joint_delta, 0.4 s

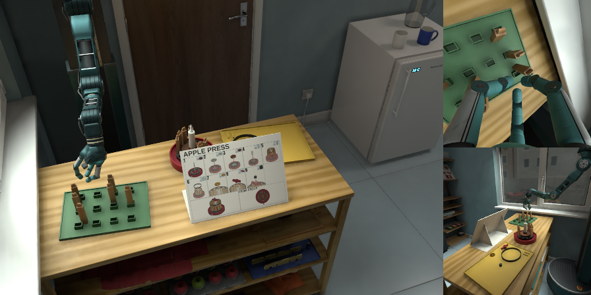R joints 7 33 72 0 -72 136, 603 -135 166, -4 -45 -89, -87 -43 25, 16, tips 0 -16 153, 14 8 152, -14 8 153. Torso joints 795. Base. Camera 1909 -59 1344, -71 26 -65, 35 94 -1

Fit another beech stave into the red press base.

R545608288465597503501t500500500i500501500m500500500 B500500500
